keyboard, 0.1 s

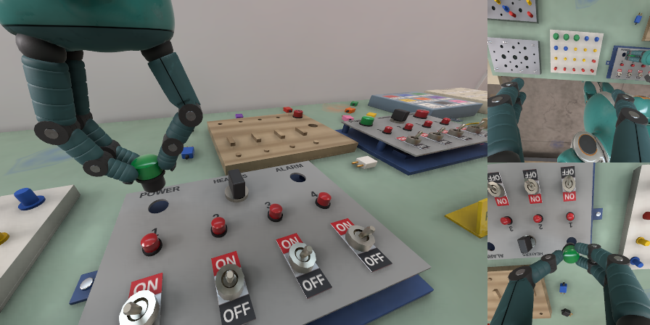R -91 87 141, 0 100 1, -96 0 -28, 15, tips 0 -15 145, 12 16 146, -12 17 146. L -360 -208 4, 0 100 0, 95 0 30, 126, tips 0 75 145, 12 -74 147, -12 -74 147. Base. Head -18 33. Camera 183, 0 55 84, 100 0 0

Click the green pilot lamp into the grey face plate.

R> a1 f5 x15
